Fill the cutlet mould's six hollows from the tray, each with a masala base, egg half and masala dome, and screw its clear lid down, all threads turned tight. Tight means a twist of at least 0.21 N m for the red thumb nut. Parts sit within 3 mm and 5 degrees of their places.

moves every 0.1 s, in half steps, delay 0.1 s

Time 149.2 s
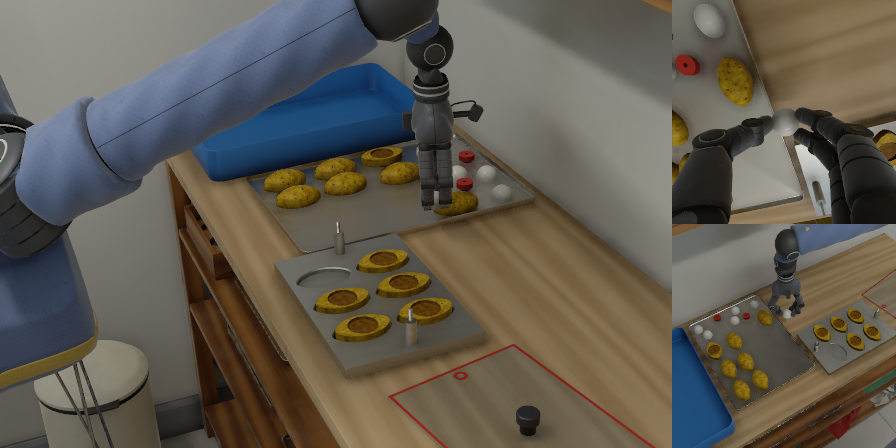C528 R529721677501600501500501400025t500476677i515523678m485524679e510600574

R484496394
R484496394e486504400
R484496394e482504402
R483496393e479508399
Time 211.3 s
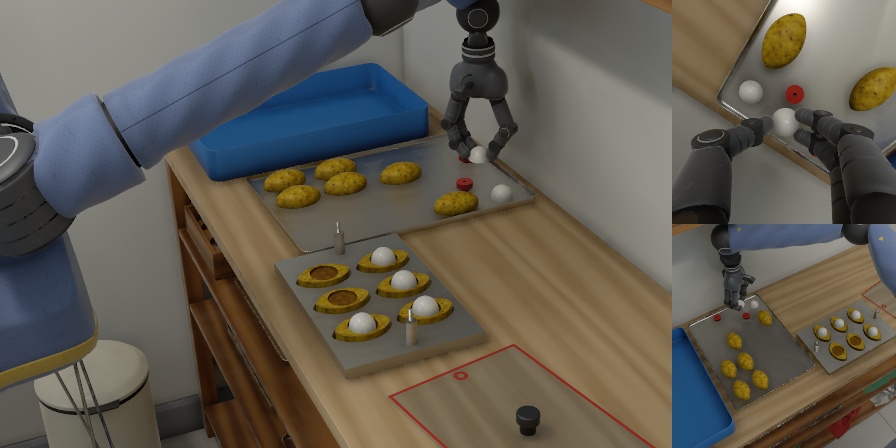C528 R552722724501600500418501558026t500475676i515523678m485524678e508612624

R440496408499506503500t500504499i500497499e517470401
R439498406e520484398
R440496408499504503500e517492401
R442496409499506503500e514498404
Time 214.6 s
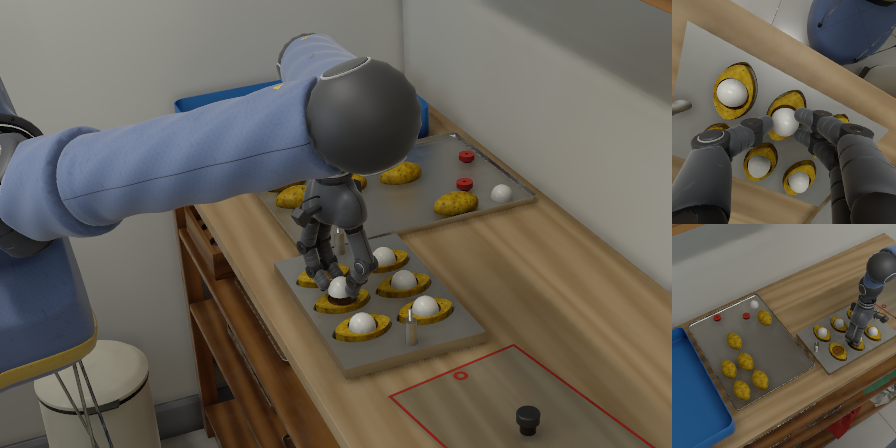C528 R489727621500600500431500572026t500475677i515523678m485524678e501615519

hold
R496500501
Ri500499500
hold
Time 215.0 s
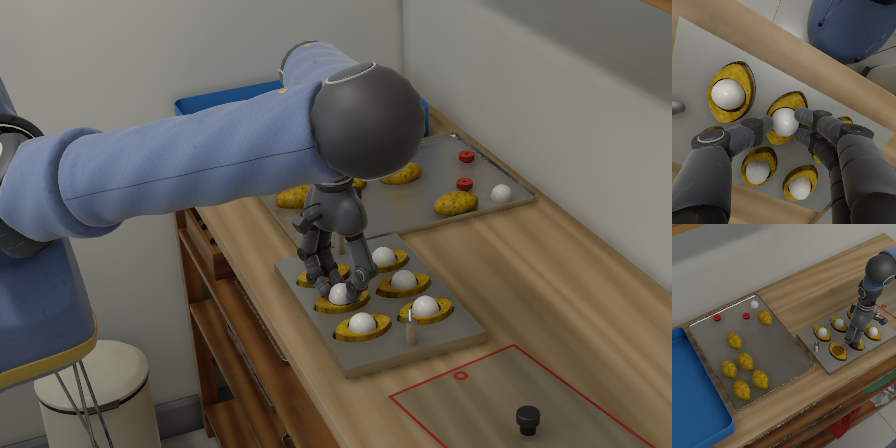C528 R489729621500600500431500572026t500475677i515523678m485524678e501615519

hold
hold
R497496503
hold
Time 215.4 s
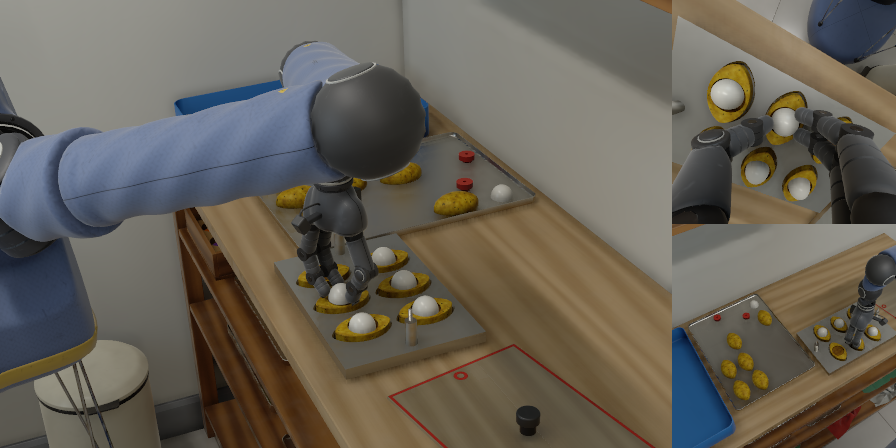C528 R489729622500600500431500572026t500475677i515523678m485524678e501615519

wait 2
Rt500502499m500497499
Rt500501500i500499500m500499500
Rt500498500i500502500m500502500
Rt500497500i500503500m500503500
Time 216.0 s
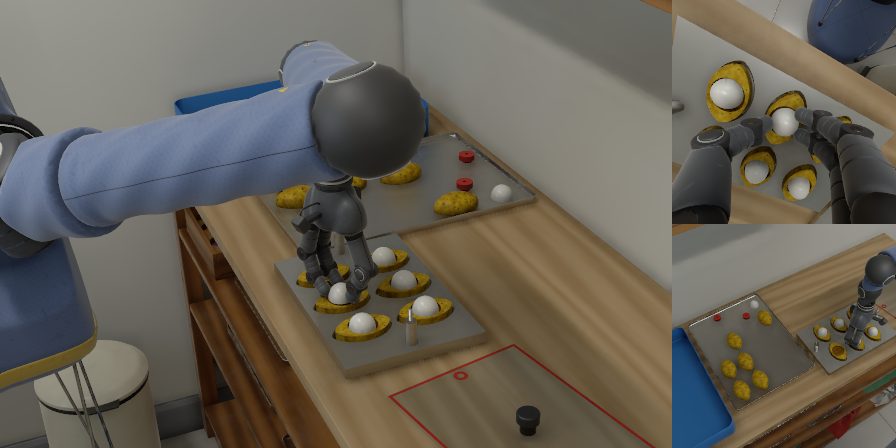C528 R489729622500600500431500572027t500474677i515523678m485524678e501615519

Rt500496500i500505500m500504500
hold
Ri500503500
hold
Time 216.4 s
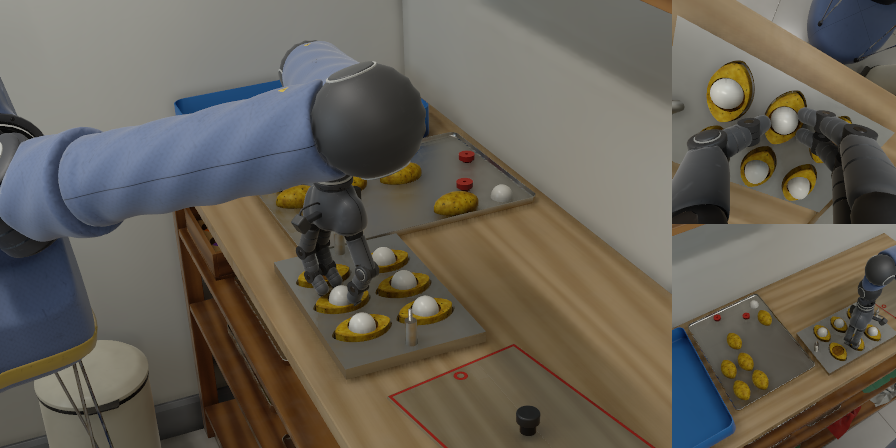C528 R489729622500600500431500572035t500470677i515528678m485528678e501615519

R498492501
R498482501e492492490
R497468503e489484487
R500450504500502500500e484474491
R508450514500506500500e480454504
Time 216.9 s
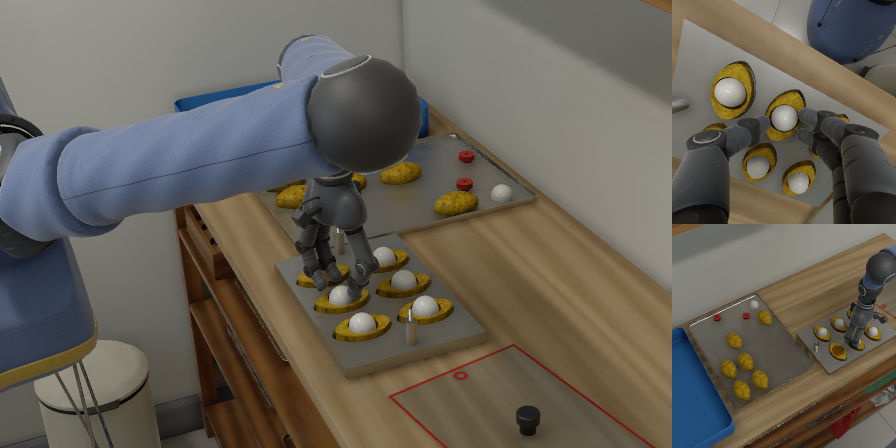C528 R489724622500600500431500572036t500470677i515528678m485528678e499611518

R521466531500510500500e490454523
R537482550500516500500e509474544
R552494566500524500500e524490559
R561502577500528500500e529494573
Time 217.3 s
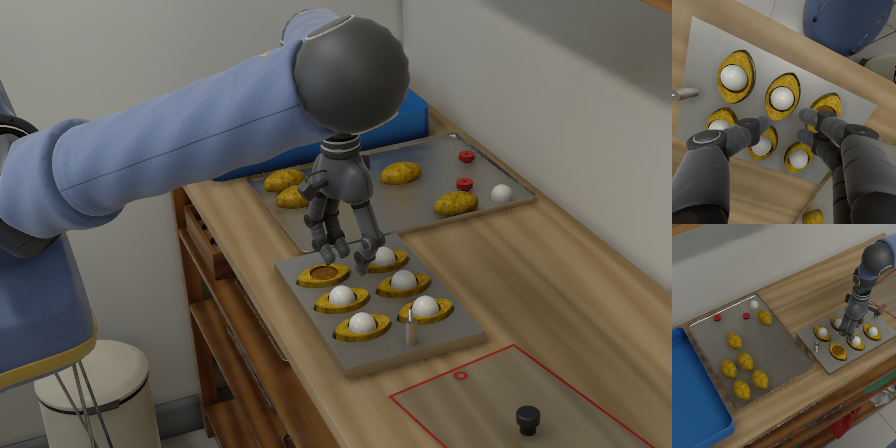C528 R495718630500600500438500579036t500470677i515528678m485528678e500603528

R565502582499528498500e530496576
R565500582501528497500e528502577
R565500584501530497500e527502578
R565502584501530497500e524504583
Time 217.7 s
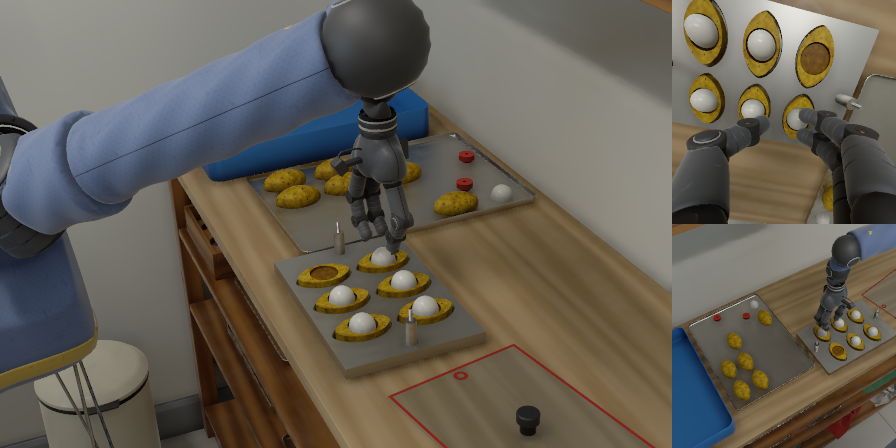C528 R510719648499600499457500590036t500470677i515528678m485528678e506601547

R566502586501530497500e524508581
R565502584502530499500e520512578
R565502584502530499500e518512579
R565500584501530497500e516514584
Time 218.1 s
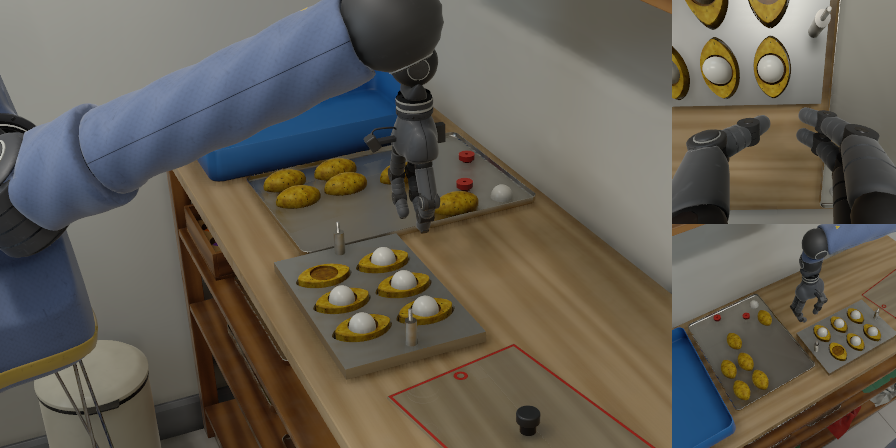C528 R523720664499600499476500597036t500470677i515528678m485528678e510602561

R564500585501530497500e514518585
R565502584501530497500e512520585
R565502584501530497500e509522589
R565500584501530497500e506524592
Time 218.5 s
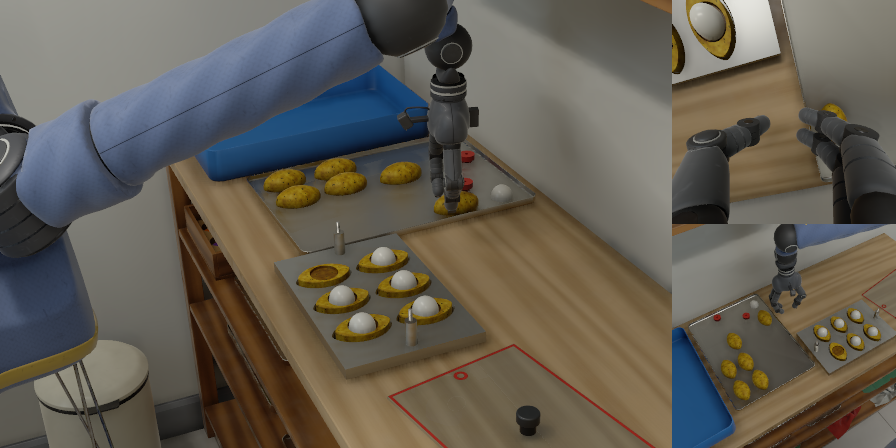C528 R540721685498600499501501600036t500470677i515528678m485528678e512605587

R565502584500530496500e503528595
R564502580500528496500e499530595
R560504575501526497500e496534594
R551506564501522497500e496534583
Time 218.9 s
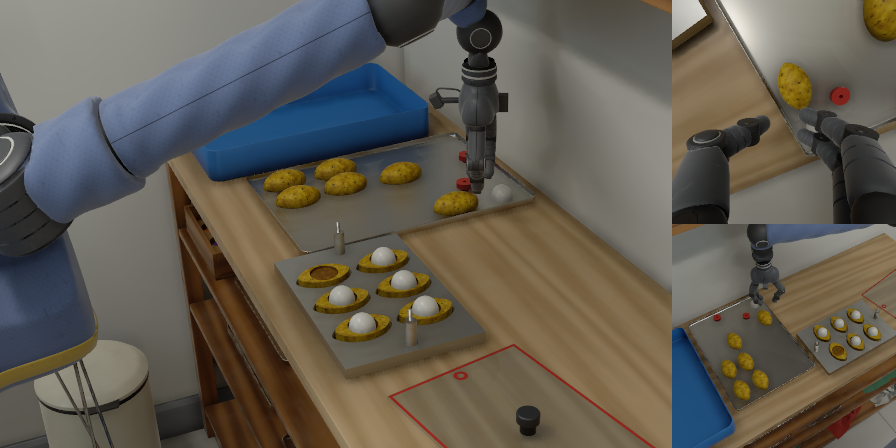C528 R554722703499600499523501597036t500470677i515528678m485528678e512611608

R539510549501516497500e496530566
R523510530501510497500
R510506513
R502502506
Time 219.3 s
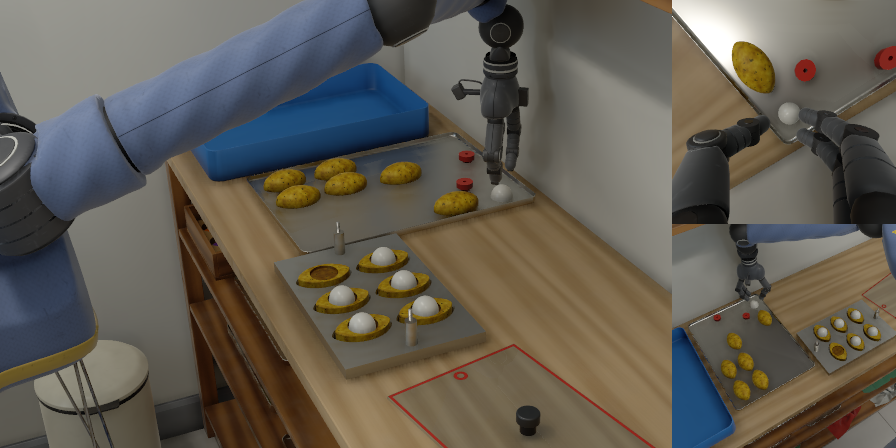C528 R562725713499600500533501594036t500470677i515528678m485528678e511615618

hold
hold
hold
R498504501
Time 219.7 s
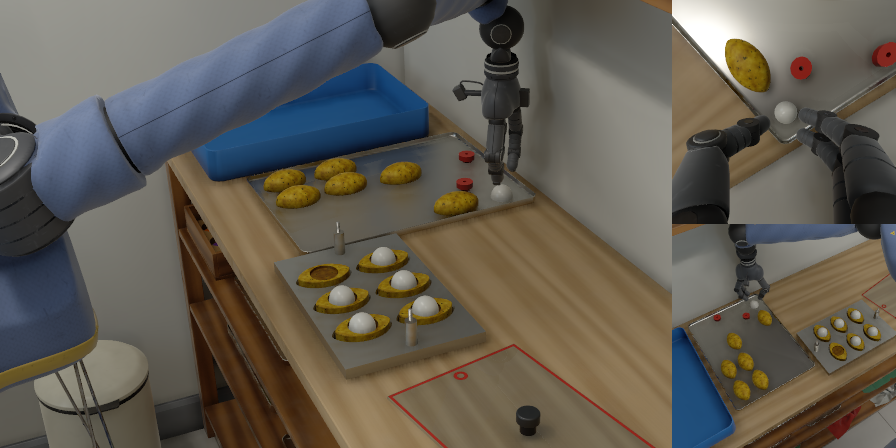C528 R562725713500600500533500594036t500470677i515528678m485528678e511615618

R499514503
R500526504
R500534504
R499530503
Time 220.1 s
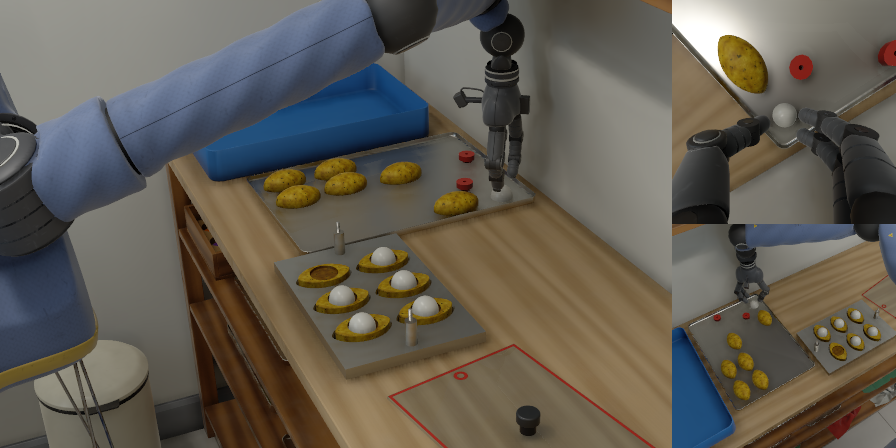C528 R562731714500600500533500594036t500470677i515528678m485528678e512619619

R498524501
R496518500
R496512500
R498504501
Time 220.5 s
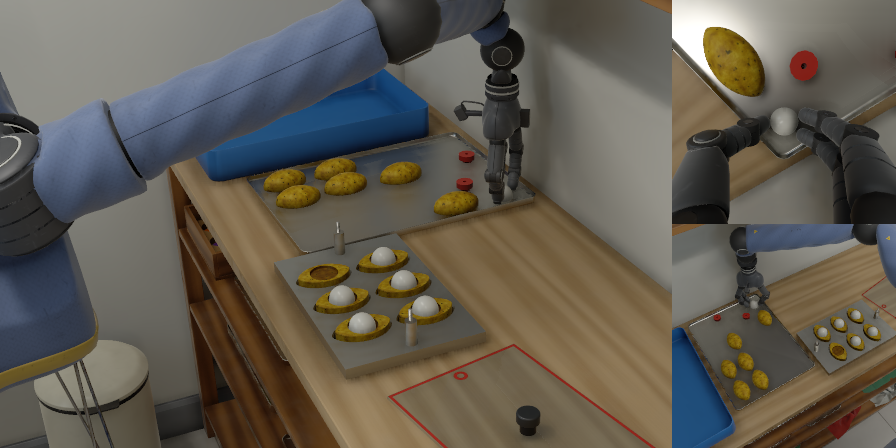C528 R562736714500600500533500594036t500470677i515528678m485528678e513622619

hold
hold
Rt500505500i500496500m500495500
Ri500495500
Rt500505500m500494500
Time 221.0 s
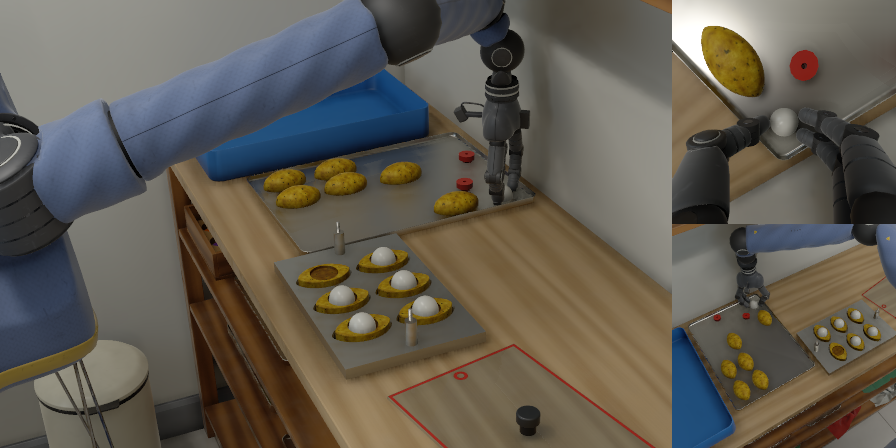C528 R562736714500600500533500594033t500471677i515527678m485527678e513622619

Rt500506500i500495500m500494500
Rt500501500i500495500m500499500
Rt500502499i500499500m500498499
Rt500504498i500498499m500496498
Rt500506498i500498499m500495498
Rm500496499
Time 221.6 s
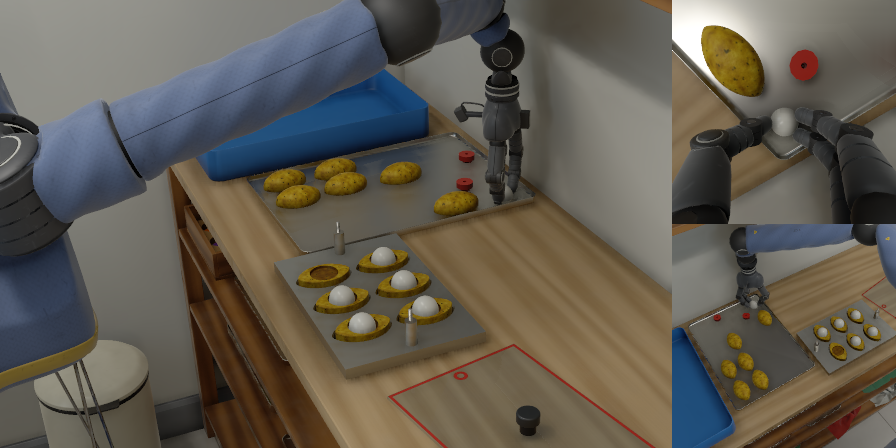C528 R562736714500600500533500594027t500474677i515523678m485523678e513622619

Ri500497499
R496494501
R496486501
R497472499
R491452495e493476498
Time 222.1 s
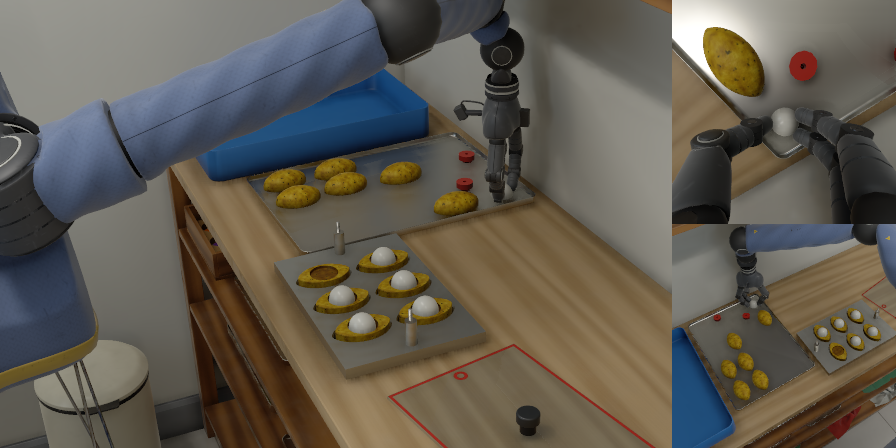C528 R562733714500600500533500594026t500474677i515523678m485523678e513621618

R485436489e491464488
R466438475500498500500e496462467
R449448458500496500500
R434464442500494500500
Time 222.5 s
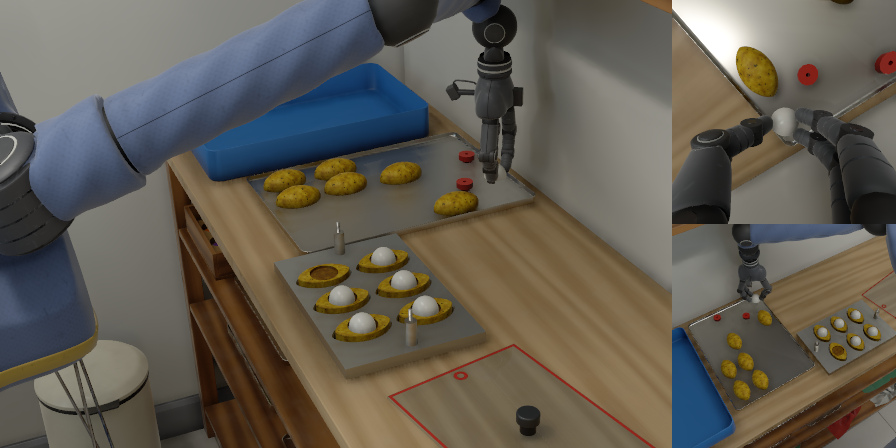C528 R556721708501600500532499595026t500474677i515523678m485523678e512611609

R422472434498492501500e502472418
R416476430498490501500e489452423
R414478429499490503500e485450424
R414478429499492503500e491468422
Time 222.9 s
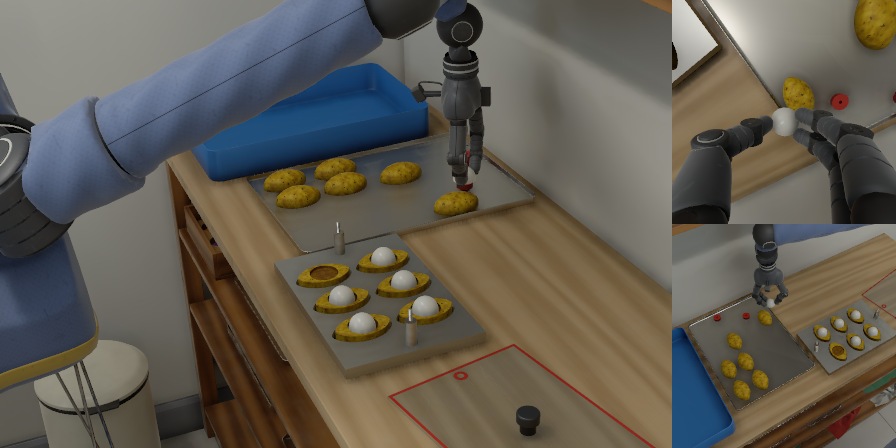C528 R539716693501600501525499597026t500474677i515523678m485523678e510601590

R416482428499492503500e494484421
R416486428499492503500e495492422
R416490428499492503500e494494425
R413494427499490503500e494498425
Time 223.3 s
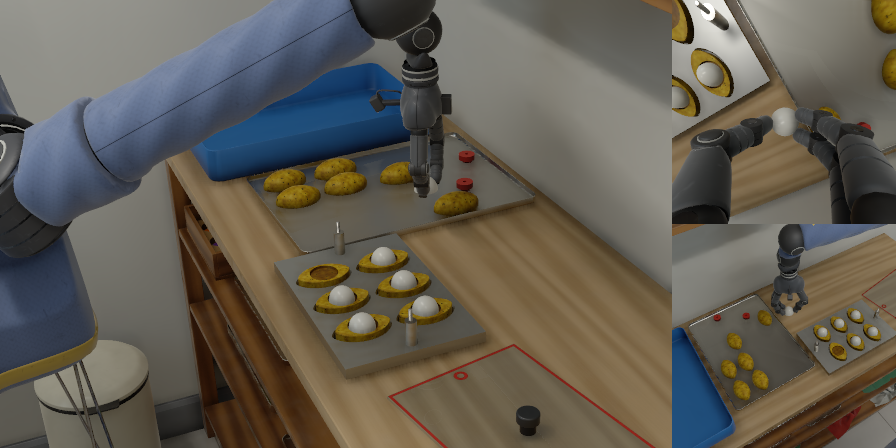C528 R521713677501600501519499598026t500474677i515523678m485523678e508597572

R414496429499490503500e493500428
R413498427497490503500e492502430
R415498426497490503500e489502433
R416500428499490503500e488504432
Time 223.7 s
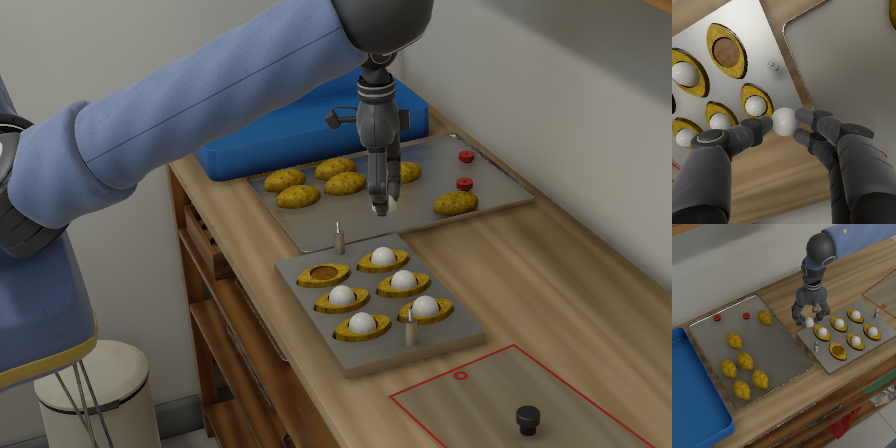C528 R505713663501600501513499599026t500474677i515523678m485523678e506596560

R414500431499492503500e487506434
R417512432498492501500e491514444
R426524437498492501500e496520452
R446532455e502524467
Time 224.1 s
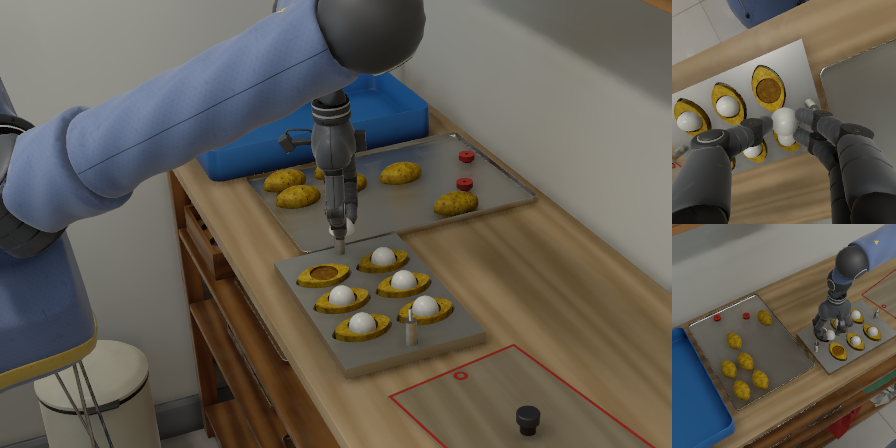C528 R486716646501600501505499600026t500474677i515523678m485523678e503598543

R463536472e508526482
R479528485e507522491
R489514494
hold
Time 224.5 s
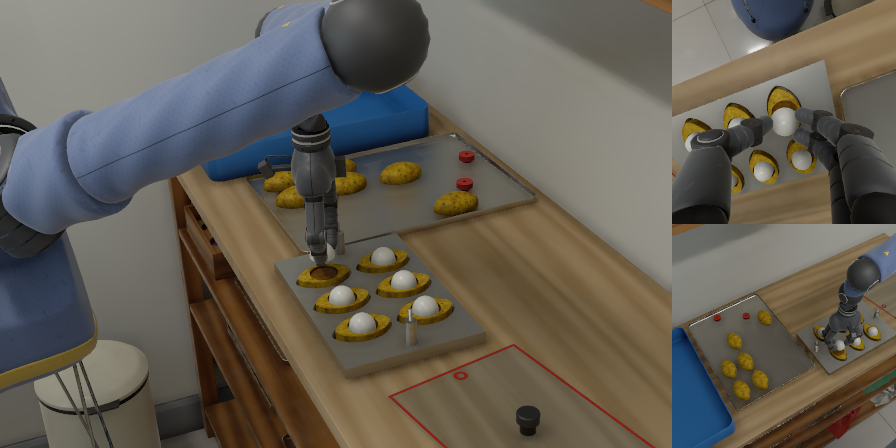C528 R481722641501600500505500600026t500474677i515523678m485523678e504601542

R496500500
hold
hold
hold
hold
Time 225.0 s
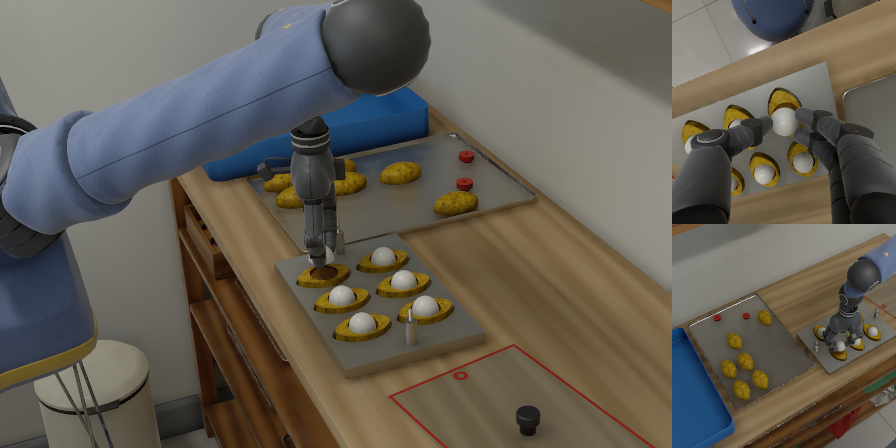C528 R481722641500600500505500600026t500474677i515523678m485523678e504601542

R499504503
R500514504500498500500
R500520504
R499520503500500500500
R498518501
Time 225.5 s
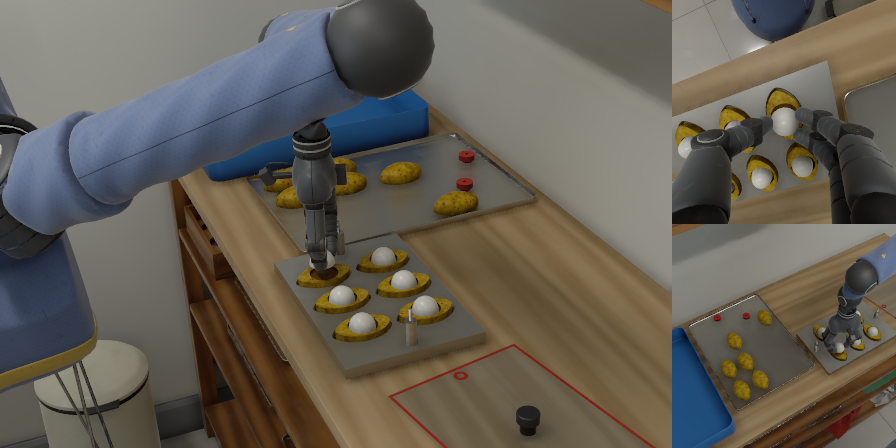C528 R481726642500600500504500600026t500474677i515523678m485523678e506604543

R498512501
R498506501
hold
hold
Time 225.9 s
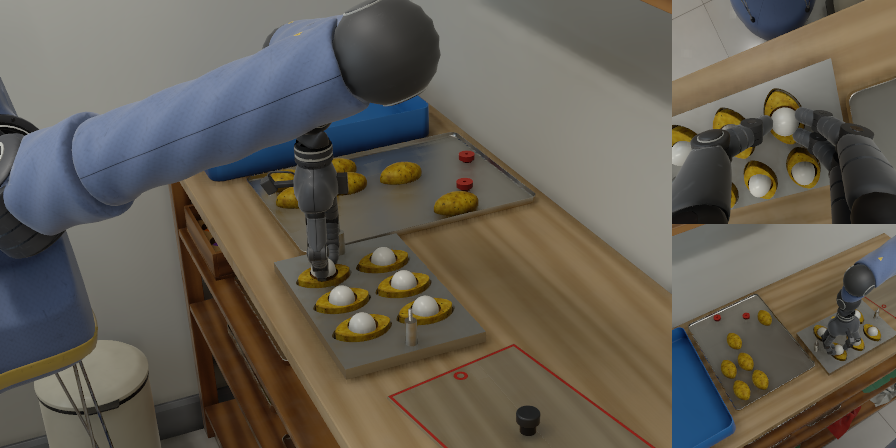C528 R481729642500600500504500600026t500474677i515523678m485523678e507605544

hold
Rt500502499i500498499m500498499
Rt500501500i500499500m500499500
Rt500498500i500502500m500502500
Rt500497500i500503500m500503500
Rt500496500i500505500m500505500
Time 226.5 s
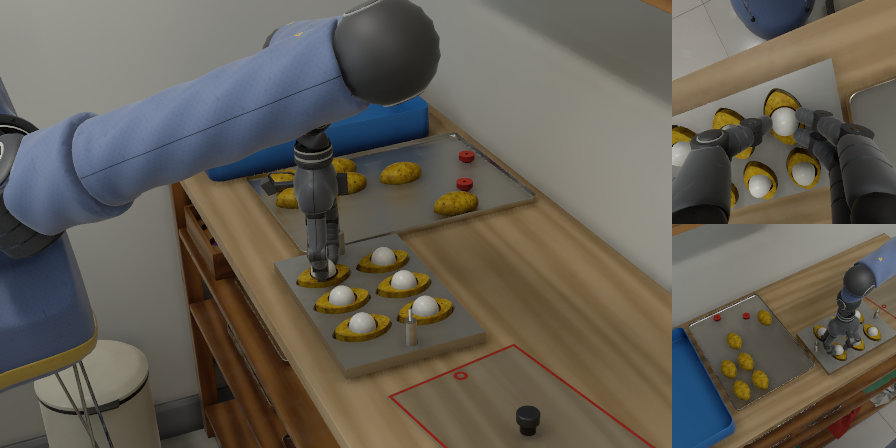C528 R481729642500600500504500600029t500473677i515524678m485524678e507605544

Rt500491500i500510500m500510500
Rt500489500i500512500m500513500
Ri500510500m500510500
hold
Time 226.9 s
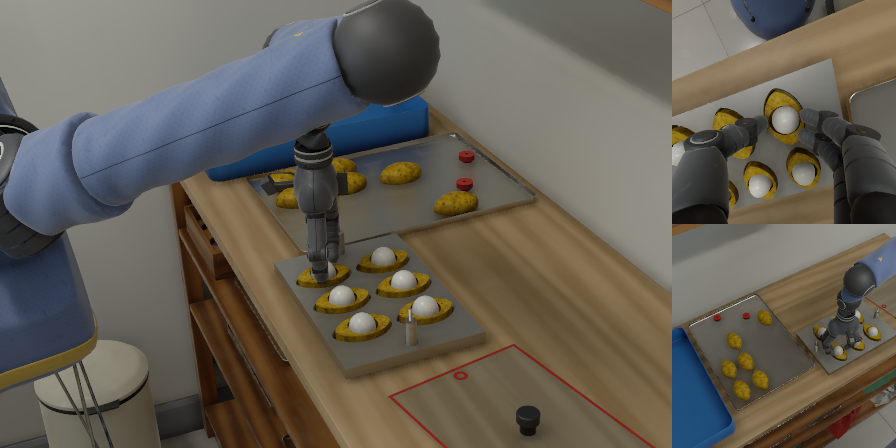C528 R481729642500600500504500600049t500463677i515534678m485535678e507605544

hold
hold
hold
R498492501
R498482501
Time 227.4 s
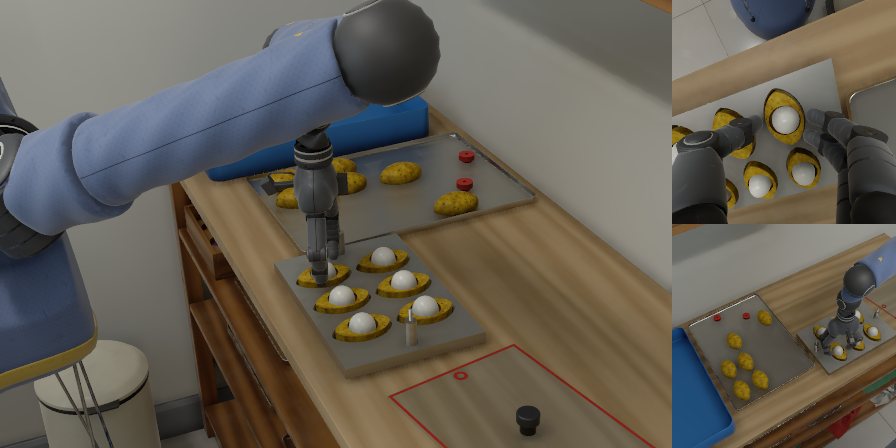C528 R481728642500600500504500600055t500460677i515538678m485538678e507605544

R498466505e488480492
R500446511
R506438526500498500500
R513442544500496500500
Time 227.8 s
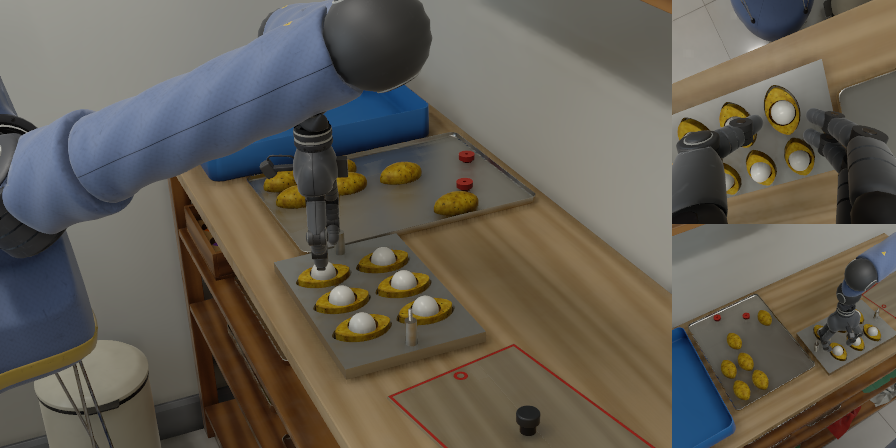C528 R482719644500600501504499600055t500460677i515538678m485538678e504599543

R519458565498492501500e500472554
R528478586498488501500e509478576
R532490597500488500500e513488587
R533496599502488499500e513498587
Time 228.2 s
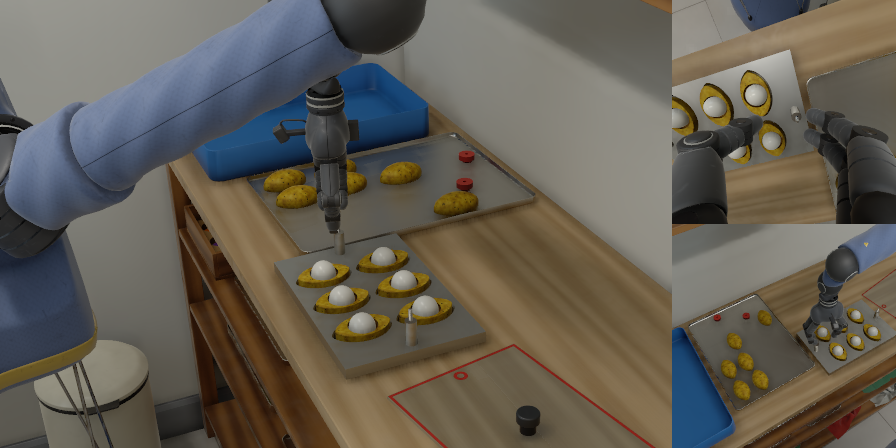C528 R488713662499600499496501600055t500460677i515538678m485538678e505594560

R533498599501486497500e512500590
R533498601501486497500e508502591
R532500601501486497500e506504590
R533504601502486499500e503508589
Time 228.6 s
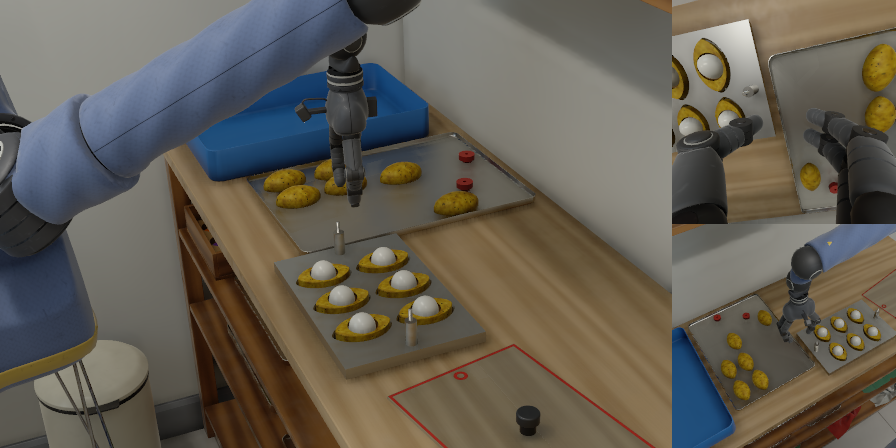C528 R495713681499600499487501599055t500460677i515538678m485538678e506593576

R533508601502486499500e501510590
R533512599501488497500e499514591
R533514599503488497500e497516591
R533516599501486497500e496520592
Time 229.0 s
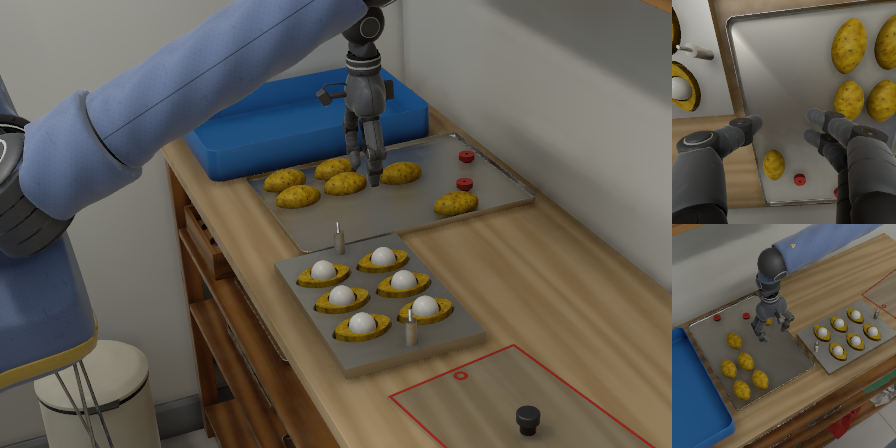C528 R504716706499600499476501597055t500460677i515538678m485538678e505595602

R533516599501486497500e492522594
R533516599501488497500e487524593
R534516596501488497500e484524590
R531518589502488499500e482526585
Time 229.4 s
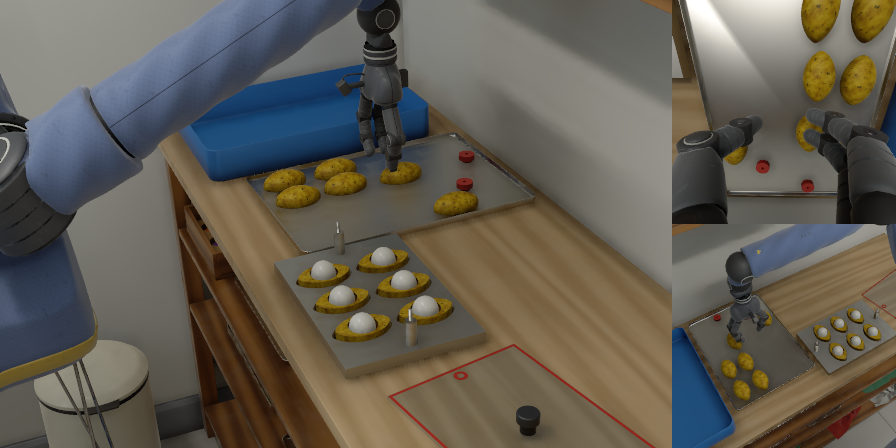C528 R511720727499600499467501594055t500460677i515538678m485538678e502599624

R525520574504490499500
R518518555503494497500
R511514532
R504510516501498497500
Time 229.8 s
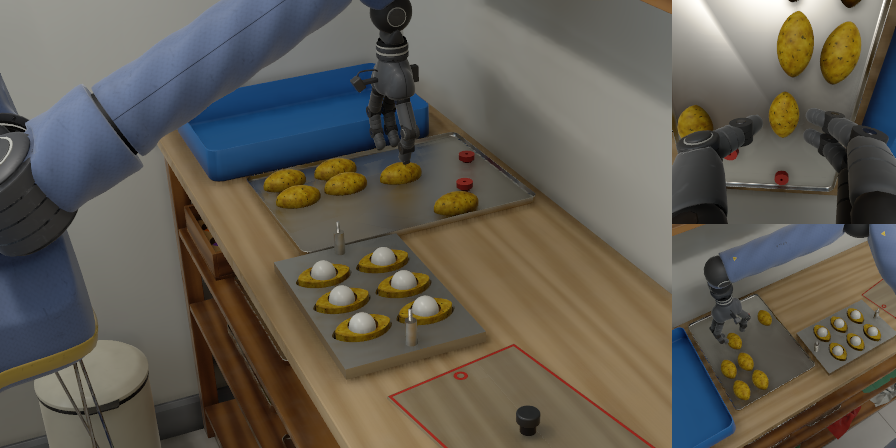C528 R516724740499600500462500592055t500460677i515538678m485538678e499603636

R500506504
hold
R498498501
hold
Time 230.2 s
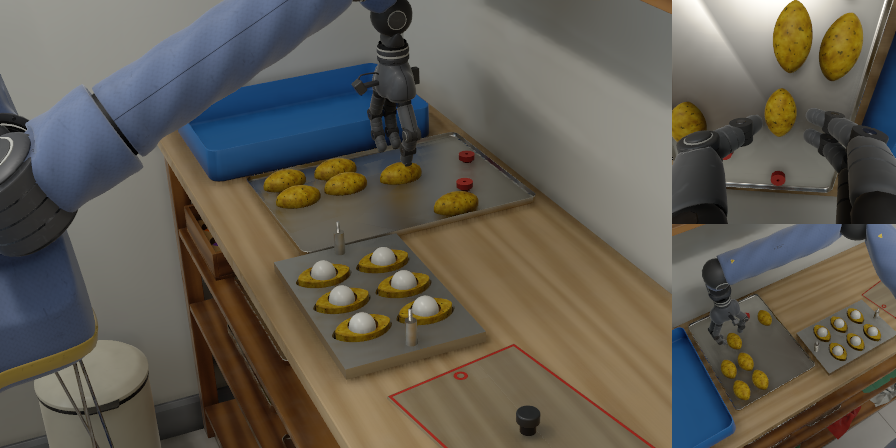C528 R516725741500600500461500592055t500460677i515538678m485538678e499604637

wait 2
R499504498
R501512497
R500524496
R500532496
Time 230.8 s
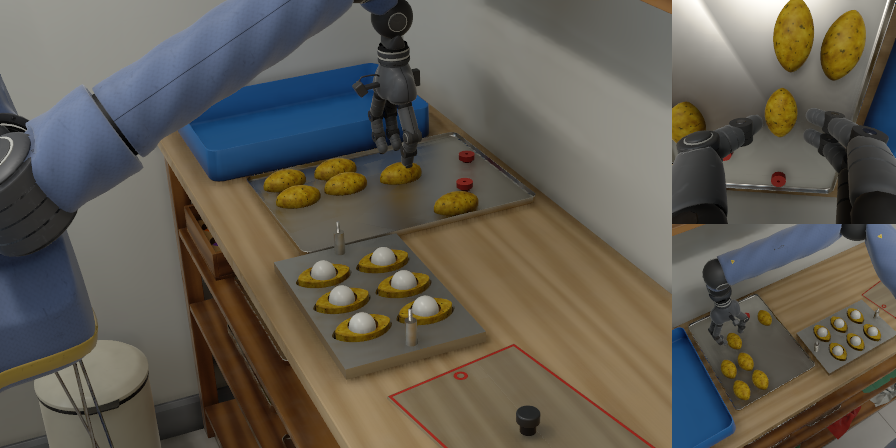C528 R516727740500600500461500592055t500460677i515538678m485538678e500606636

R500532496
R499524498
R496516501
R496512501
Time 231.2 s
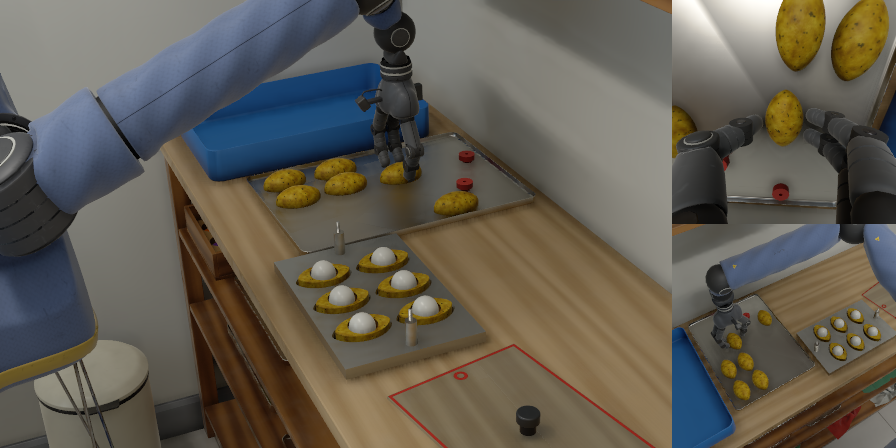C528 R517734740500600500461500592055t500460677i515538678m485538678e502610637

hold
hold
hold
Rt500505500i500496500m500495500
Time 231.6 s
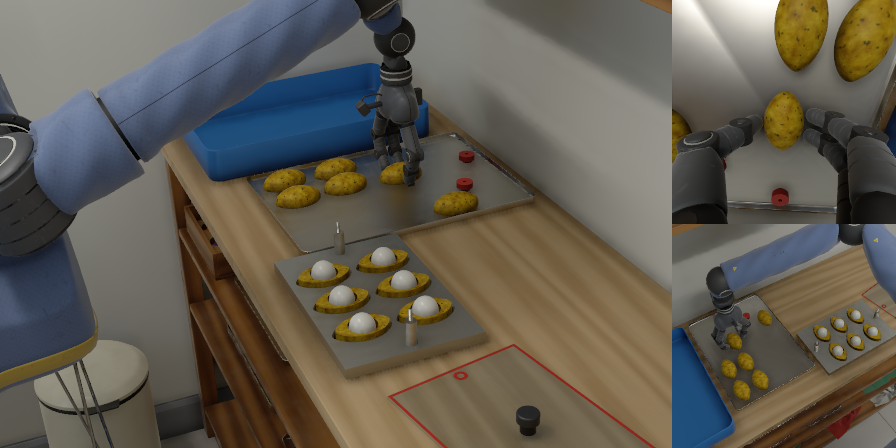C528 R517735740500600500461500592055t500460677i515538678m485538678e502611637

Ri500495500
Rt500505500i500495500m500494500
Rt500502500i500495500m500494500
Rt500502499i500499499m500498499
Rt500506499i500497499m500497499
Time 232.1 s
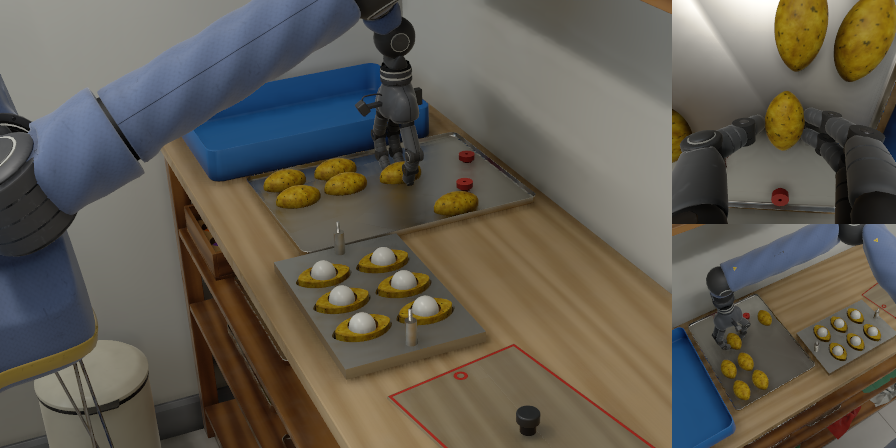C528 R517735740500600500461500592048t500464677i515534678m485533678e502610637

Rt500507498
R496488501m500496499e496496506
R496476500i500496500e493488505
R496456495t500505499e492478497
R497440488i500496499e492470486
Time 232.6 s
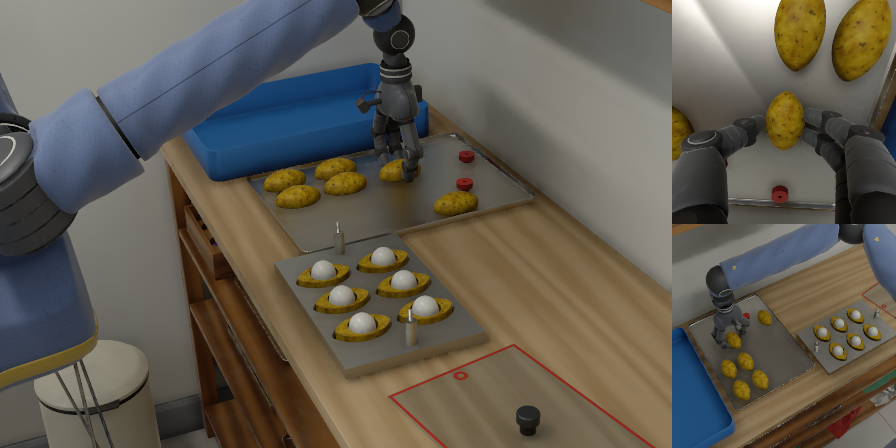C528 R517733740500600500461500592046t500465676i515534678m485534678e501609637

R495438470
R491446450
R488460427498502501500
R485472409
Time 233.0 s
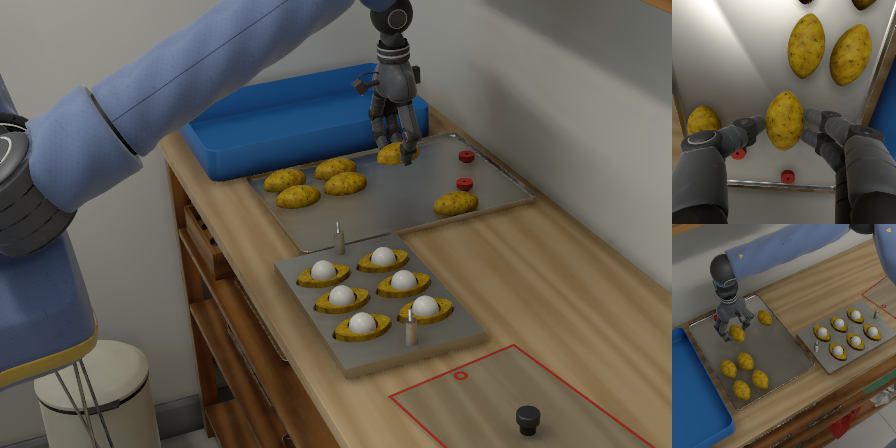C528 R516720731501600500461500592046t500465676i515534678m485534678e502599624

R484478401e517480407
R484478399e514478404
R484478399499502503500e512482405
R484480401e509486404
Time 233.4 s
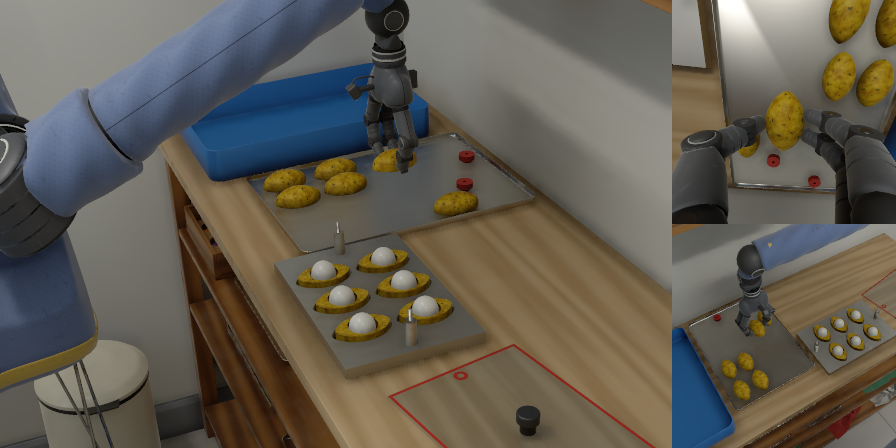C528 R513716712501600500462500592046t500465676i515534678m485534678e504595607

R484482399498502501500e505492405
R483486397e503494404
R485490398e502498402
R485494398e500502401
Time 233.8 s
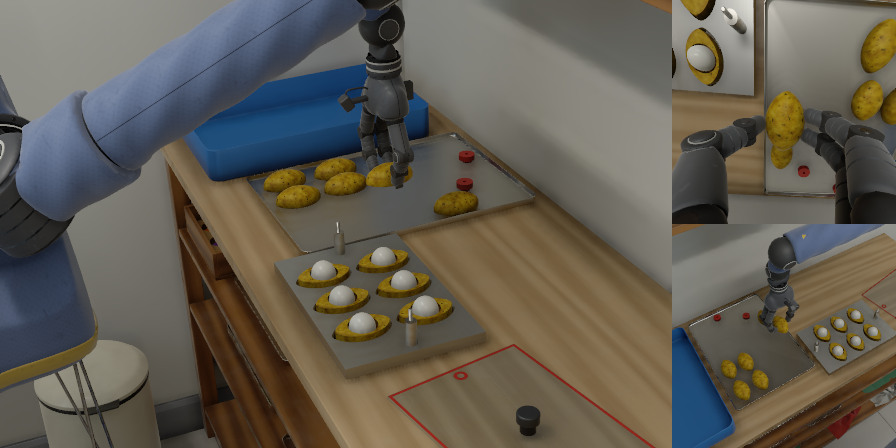C528 R510713687500600501463500593046t500465676i515534678m485534678e505591579

R485496396498502501500e496506403
R484500399e494508403
R484510405e497516411
R486522415e499524421
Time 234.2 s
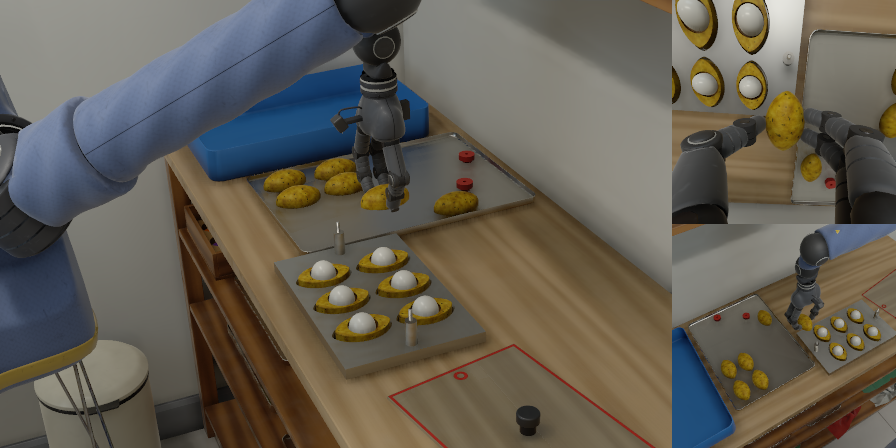C528 R507713664501600501464500593046t500465676i515534678m485534678e504593557

R491528439e502524445
R493530462498502501500e505522468
R495520483
R497510493
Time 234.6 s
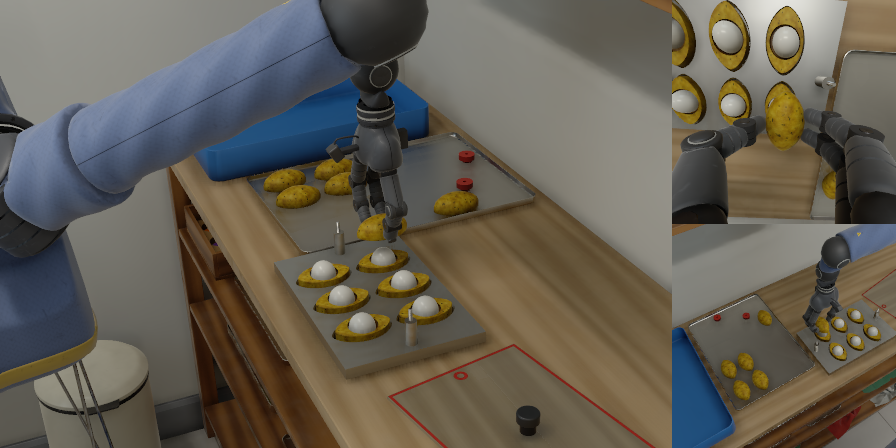C528 R506720652500600500465500594046t500465676i515534678m485534678e505597549

R497502497
hold
hold
hold
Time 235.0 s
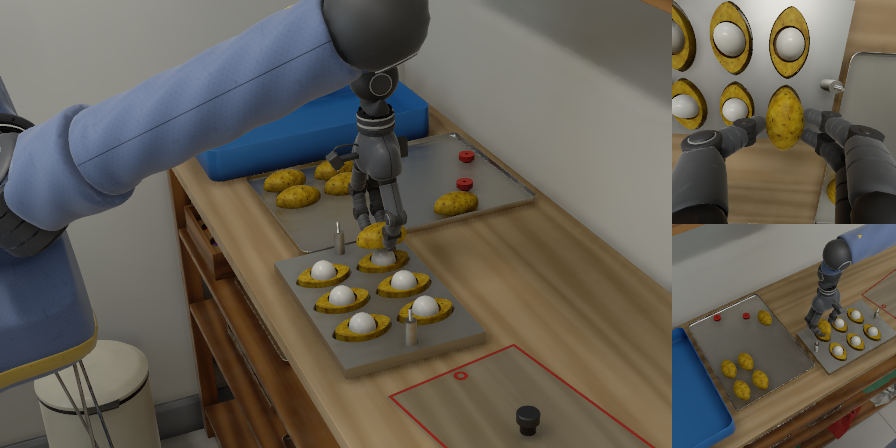C528 R506721651500600500465500594046t500465676i515534678m485534678e505597549

hold
hold
hold
R497498503
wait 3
R497506499
